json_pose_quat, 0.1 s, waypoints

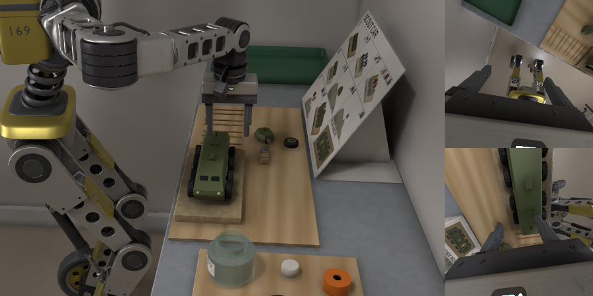R 363 -318 116, 0 3 -100, -99 15 1, 66. L 307 152 342, 0 0 -100, 0 -100 0, 110. Base. Camera 178 -1336 662, 15 86 -50, 99 -16 1
{"right": {"position": [0.363, -0.318, 0.116], "rotation": [0.009, -0.652, 0.758, 0.012], "gripper": 0.066}, "left": {"position": [0.307, 0.152, 0.342], "rotation": [0.000, 1.000, 0.001, 0.000], "gripper": 0.110}, "base": [0.000, 0.000, 0.000]}

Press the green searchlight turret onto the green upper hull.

{"right": {"position": [0.382, -0.296, 0.116], "rotation": [0.009, -0.669, 0.743, 0.008], "gripper": 0.067}, "left": {"position": [0.306, 0.152, 0.342]}}
